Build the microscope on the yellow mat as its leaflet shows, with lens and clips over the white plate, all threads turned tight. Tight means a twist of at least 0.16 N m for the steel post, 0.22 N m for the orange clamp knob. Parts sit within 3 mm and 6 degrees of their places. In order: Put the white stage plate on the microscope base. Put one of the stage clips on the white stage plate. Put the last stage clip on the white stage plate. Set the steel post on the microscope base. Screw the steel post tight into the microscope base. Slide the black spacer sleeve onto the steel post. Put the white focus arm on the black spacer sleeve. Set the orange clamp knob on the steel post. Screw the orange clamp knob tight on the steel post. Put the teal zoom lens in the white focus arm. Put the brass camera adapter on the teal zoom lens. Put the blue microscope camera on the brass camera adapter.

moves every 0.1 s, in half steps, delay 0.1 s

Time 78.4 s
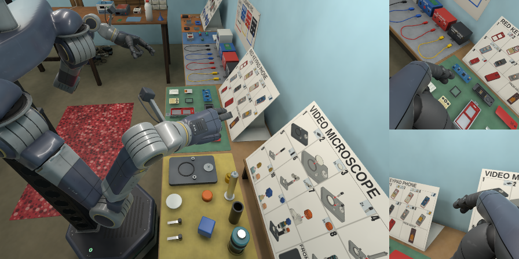C545 R507601358514571569592466517096t515488623i524605624m506606625r490540566l479539560e440643317 L443610481564555447450478416096t515512623i524395624m506394625r490460575l479462575e349638466

Ll500499488
Rt500502501i500496501m500498500 Lt500498501i500504501m500502500r500500496l501500494
R496504494502504500500t500510501i500486501m500489500 L504504494500506498500t500490501i500514501m500511500
R494510484504508502500t500511501i500486501m500488500 L512506484502512498500t500489501i500514501m500512500l500500497
R491522468510516506500t500513501m500488500 L527510466502524496500t500486501i500511500m500512500
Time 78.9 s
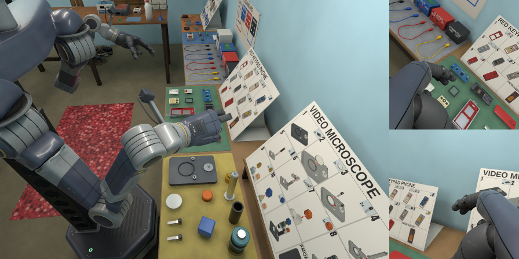C545 R507602356515570569593466514084t515496624i524593626m506598625r490540566l479539560e439644317 L444611479562555444446479419085t515504624i524407626m506403625r490460567l479461560e350638467

R487534452516524508500t500505500m500495500 L543516447504538492500t500488500i500510500m500512500
R483542436518530510500m500499500 L555520433504548490500t500487500i500511500m500512500
R481548426520534512500t500510500i500494500m500495500r500500498l500500499 L561520425504552490500t500488500i500511500m500512500
R481552422524536514500t500503500i500499500m500499500r499500500l500499500 L563522423506554490500t500488500i500511500m500512500e561506547
R481552422524538514500t500511500i500496500m500494500r500500498l500500499 L563522421506554488500t500489500i500512500m500512500
